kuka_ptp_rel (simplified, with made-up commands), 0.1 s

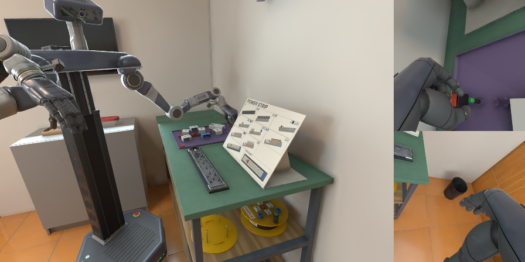R joints 85 81 -43 134 94 -100 35, 322 -260 313, 0 0 -100, 98 17 0, 96, tips 15 -12 123, 21 106 124, 4 106 125, -13 107 122, -28 104 102. L joints 58 49 0 52 32 -79 -76, 468 637 60, 5 20 -98, -97 24 0, 8, tips 15 -31 124, 16 -63 125, 7 -44 74, -10 -40 66, -21 -39 59. Torso joints 560. Base. Camera 911 -516 454, -50 80 -33, 86 51 -6

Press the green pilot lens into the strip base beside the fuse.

L: GRIP(8.0)
